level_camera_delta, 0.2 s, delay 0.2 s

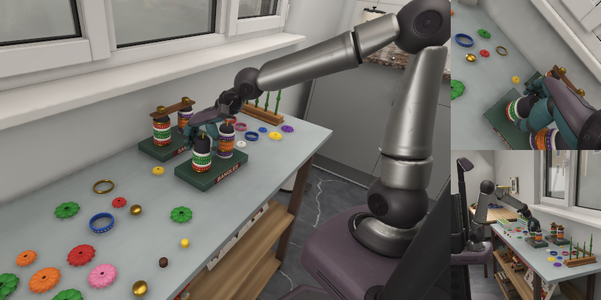R -35 432 694, 0 100 0, -94 0 34, 59, tips 15 9 124, 21 82 126, 4 84 126, -12 78 122, -28 81 110. Base. Camera 536, 4 53 85, 100 -8 0

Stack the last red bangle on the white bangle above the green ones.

R500496500500501500505t500498500i500505500m500503500r500509500l500507500
